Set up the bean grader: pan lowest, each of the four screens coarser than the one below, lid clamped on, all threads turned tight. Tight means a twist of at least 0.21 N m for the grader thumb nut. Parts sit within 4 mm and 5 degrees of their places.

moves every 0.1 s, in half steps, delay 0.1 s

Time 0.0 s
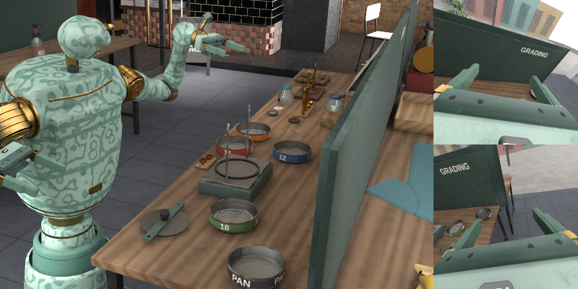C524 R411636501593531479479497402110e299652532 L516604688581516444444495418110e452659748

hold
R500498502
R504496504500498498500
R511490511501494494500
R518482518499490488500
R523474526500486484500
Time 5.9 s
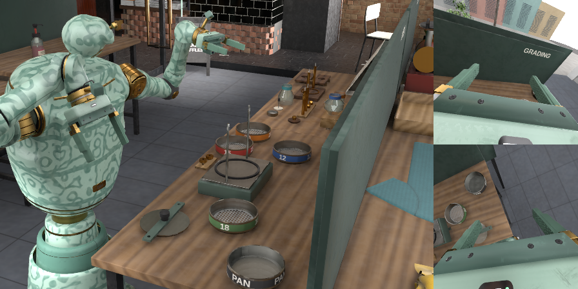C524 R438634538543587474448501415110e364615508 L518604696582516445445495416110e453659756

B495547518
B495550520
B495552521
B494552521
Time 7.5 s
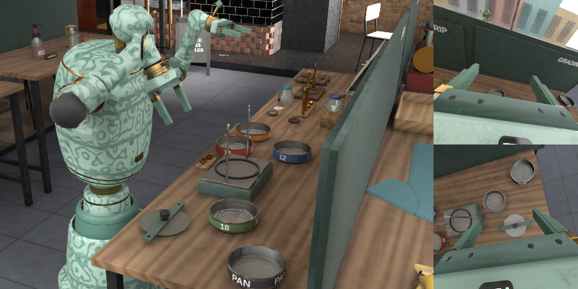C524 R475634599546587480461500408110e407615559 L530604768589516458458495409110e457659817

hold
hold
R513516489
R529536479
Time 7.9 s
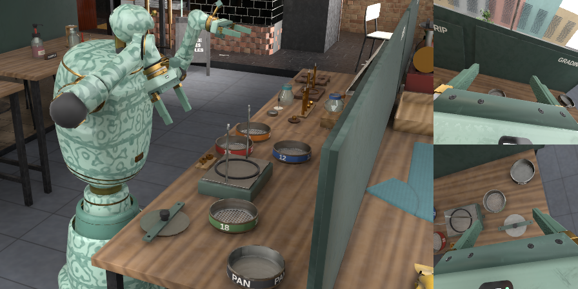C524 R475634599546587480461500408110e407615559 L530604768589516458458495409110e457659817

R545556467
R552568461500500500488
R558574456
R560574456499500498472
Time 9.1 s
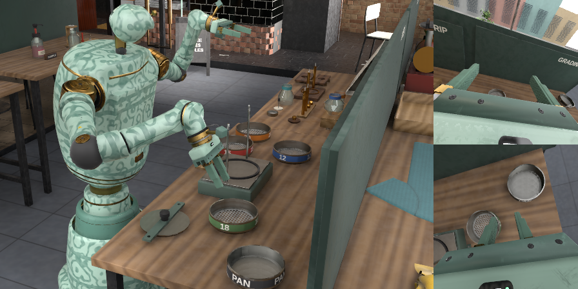C524 R509677575545587481461500408038e417645561 L530604768589516458458495409110e457659817

R560574454
R562576455
R559576458
R553572465
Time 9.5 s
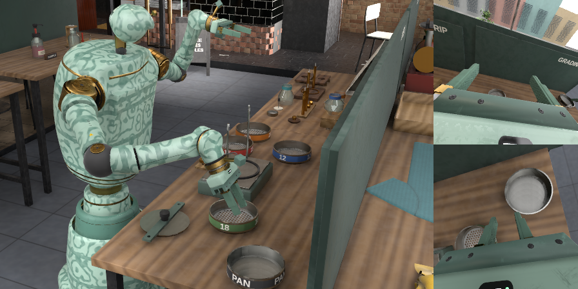C524 R521694566545587481461500408038e425653566 L530604768589516458458495409110e457659817

R540560476
R529544485
R514522494
hold
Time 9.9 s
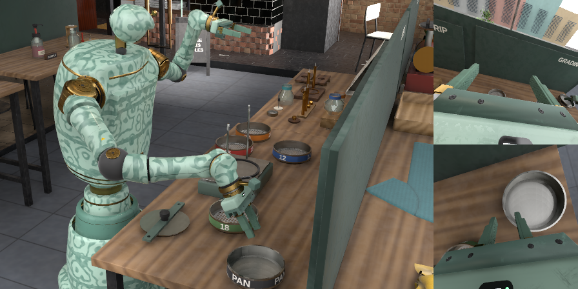C524 R530707560545587481461500408038e432658571 L530605768589516458458495409110e457659817

hold
R500498500
hold
R504504499
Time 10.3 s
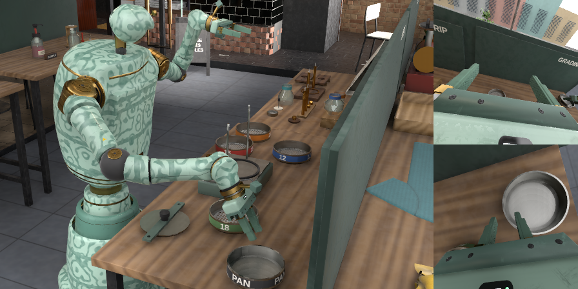C524 R531708560546587480461500408038e433658572 L530604768589516458458495409110e457659817

R511514497
R516524496
R518528497
R518528495
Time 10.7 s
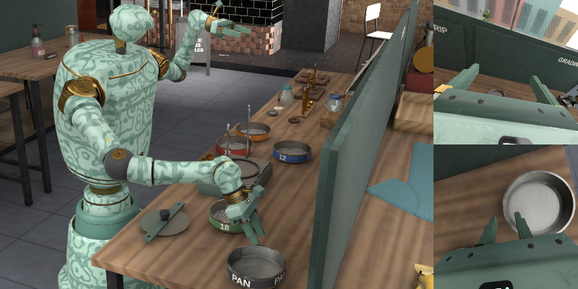C524 R533712560546587481461500408038e435659574 L530605768589516458458495409110e457659817

R518528495
R516526494
R516524496
R511518497
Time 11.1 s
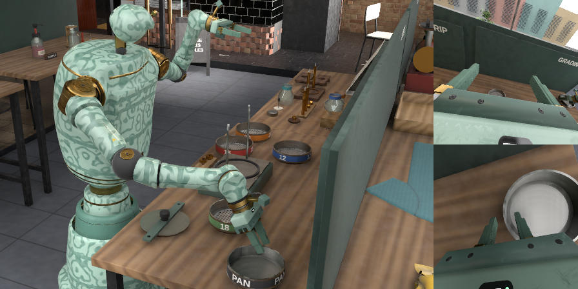C524 R537718558546587481461500408038e440661578 L530605768589516458458495409110e457659817

hold
R501500498
hold
R500498500500500500462
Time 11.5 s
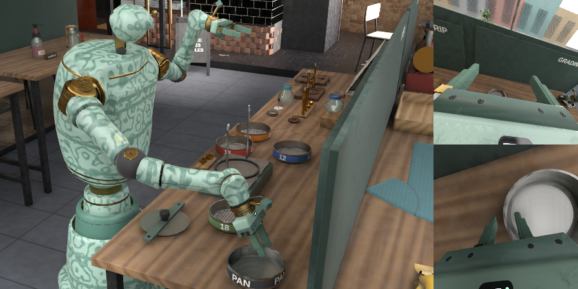C524 R538719558546587480461500408038e442661580 L530604768589516458458495409110e457659817

hold
hold
hold
R498486501
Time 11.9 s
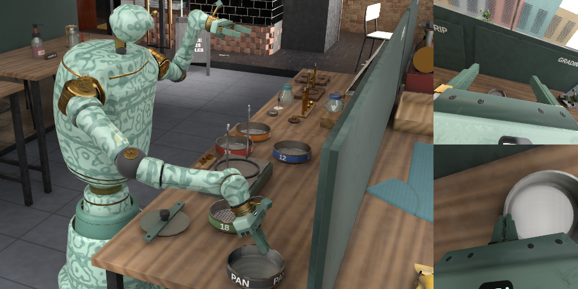C524 R538719558546587481461500408005e442661580 L530605768589516458458495409110e457659817

R498464501
R500444500
R500442500
R500456500
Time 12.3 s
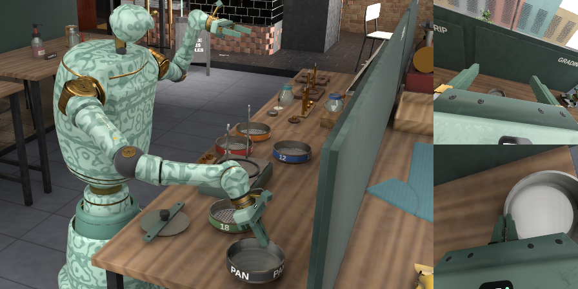C524 R538712558546587481461500408005e441659578 L530604768589516458458495409110e457659817

R498478499
hold
hold
R499498502498500499500
hold
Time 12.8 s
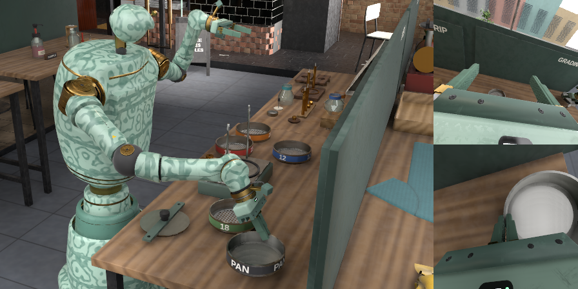C524 R538708558546587481461501408005e441657577 L530605768589516458458495409110e457659817

hold
R502476509498498499500
R508456525498494501500
R518450555498488501500
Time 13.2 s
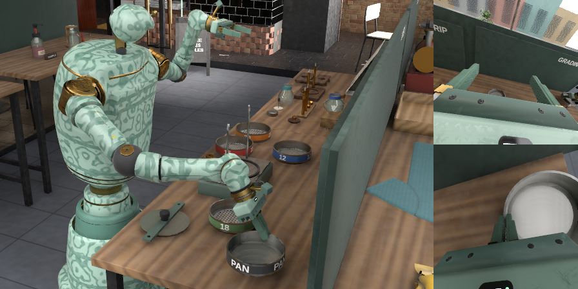C524 R538707559546586481461500408005e441657577 L530605768589516458458495409110e457659817

R529458583500484500500
R533464598500480500500
R532466602500478500500e531484523
R529470604498478499500
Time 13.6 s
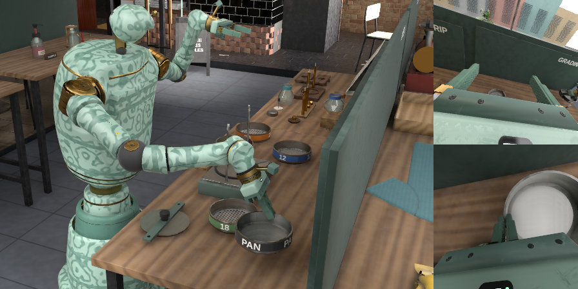C524 R544698574548587486471500404005e445655580 L530605768589516458458495409110e457659817

R527472605498478499500
R522472608500478500500
R518474609500480500500
R511478609498480499500
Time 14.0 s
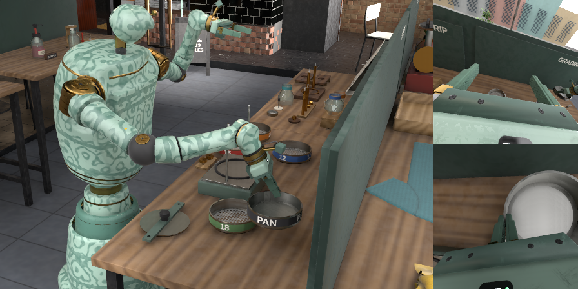C524 R549693596550586493486500401005e451652586 L530605768589516458458495409110e457659817

R507480610498480499500
R501480610500480500500
R498482612500480500500
R496486611498480501500
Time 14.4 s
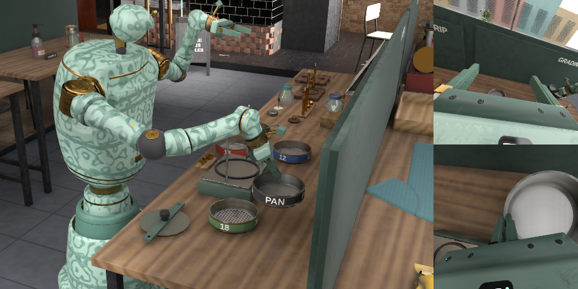C524 R551689619550586500501500400005e457651593 L530605768589516458458495409110e457659817

R494488610498482499500
R494488610500482500500
R492488610500482500500
R488490611500482500500
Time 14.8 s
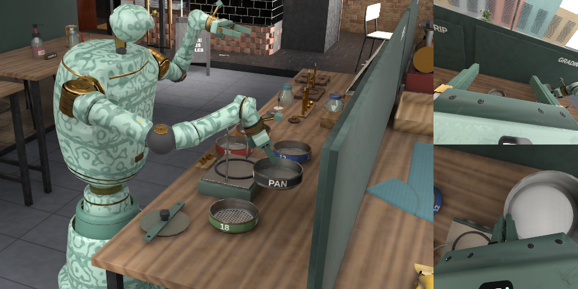C524 R550686642550587507514500401005e462651602 L530605768589516458458495409110e457659817

R480494609498482499500
R471498606498482499500
R460502601500482500500
R443508594500482500500
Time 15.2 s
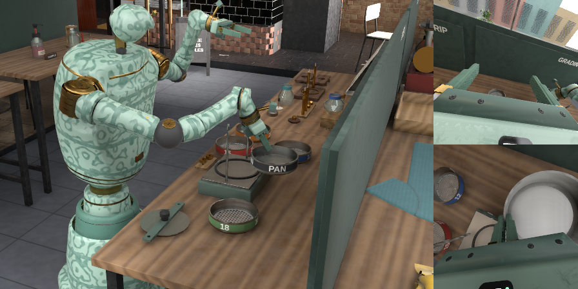C524 R547685665548587513527499404005e466651612 L530605768589516458458495409110e457659817

R429514582500484500500
R416518570498486499500
R411522560500486500500
R409528550500486500500
